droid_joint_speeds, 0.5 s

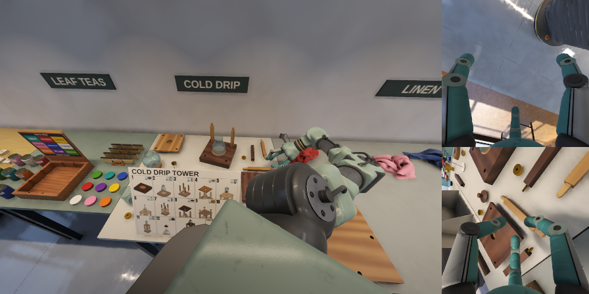R joints 126 130 -125 63 145 -94 108, 130 -671 87, 59 35 -73, -62 -38 -69, 37, tips 0 -27 146, 23 13 146, -23 13 147. L joints 110 25 68 127 33 109 79, 96 538 373, 0 0 -100, 0 -100 0, 142, tips 0 82 147, 71 -41 147, -71 -41 147. Torso joints 417. Base. Head -57 43. Camera 67 -71 697, 40 -61 -69, -84 -55 0

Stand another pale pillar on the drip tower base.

[0.17, 0.05, 0.05, -0.08, -0.12, -0.15, 0.05, 0.74, 0.000, 0.000, 0.000, 0.000, 0.000, 0.000, 0.000, 0.000, 0.000, 0.00, 0.00, 0.00, 0.00, 0.00, 0.00, 0.00, 0.00, 0.000, 0.000, 0.000, 0.000, 0.000, 0.000, 0.000, 0.000, 0.000, 0.000, 0.000, 0.000, 0.000, 0.00, 0.00]
